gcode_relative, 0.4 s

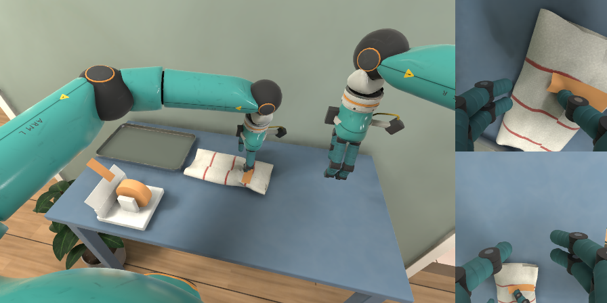R 493 -245 158, -3 0 -100, -100 2 3, 41, tips 0 -30 145, 12 29 146, -12 29 147. L 575 -39 51, 20 16 -97, -94 -24 -24, 48, tips 0 37 147, 12 -28 146, -12 -28 147. Base. Camera 87 -108 539, 70 17 -69, 24 -97 0

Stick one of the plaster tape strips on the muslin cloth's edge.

T1 G91 G1 X0.0 Y0.0 Z0.0 A0.0 B0.0 C0.0 S41.4
T2 G91 G1 X3.5 Y-1.4 Z0.2 A0.6 B1.2 C-5.0 S41.3
T2 M100 (thumb) 0.0 -5.2 -0.8
